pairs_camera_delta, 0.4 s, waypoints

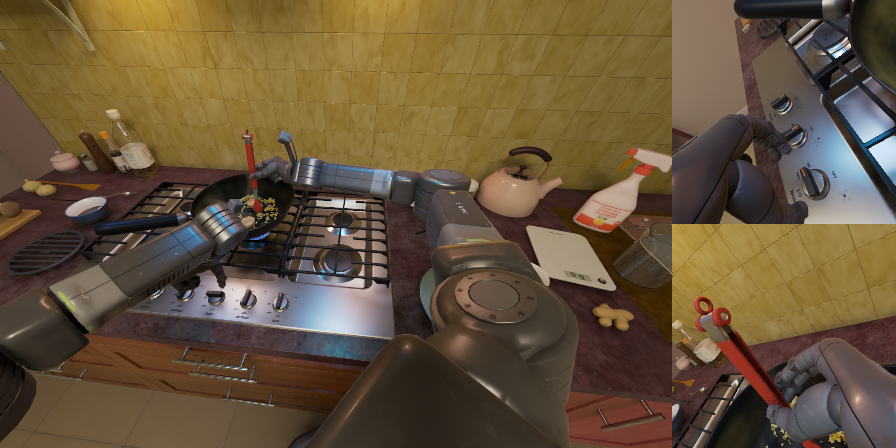R -243 -149 725, -93 27 26, 3 -63 78, 6, tips 17 34 124, 24 56 125, 6 56 124, -10 43 56, -22 42 51. L -307 139 572, 0 74 67, 100 4 -4, 53, tips 15 -12 124, 24 -81 125, 7 -81 125, -10 -41 66, -21 -39 59. Base. Head -46 42. Camera 569, 0 -74 -67

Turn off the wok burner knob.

R: position x=+3 y=-22 z=-25 rotation rx=+0.1 ry=+0.0 rz=+0.0 grip=-6 thumb thumb_x=+2 thumb_y=+16 thumb_z=-6 index index_x=-2 index_y=-8 index_z=-2 middle middle_x=-1 middle_y=-5 middle_z=-3 ring ring_x=+0 ring_y=+0 ring_z=+0 little little_x=+0 little_y=+0 little_z=+0 | L: position x=+0 y=+23 z=+23 grip=+1 thumb thumb_x=+0 thumb_y=+1 thumb_z=+0 index index_x=+0 index_y=+0 index_z=+0 middle middle_x=+0 middle_y=+0 middle_z=+0 ring ring_x=+0 ring_y=+0 ring_z=+0 little little_x=+0 little_y=+0 little_z=+0 | base forward=+0 left=+0 turn_left=+0.0
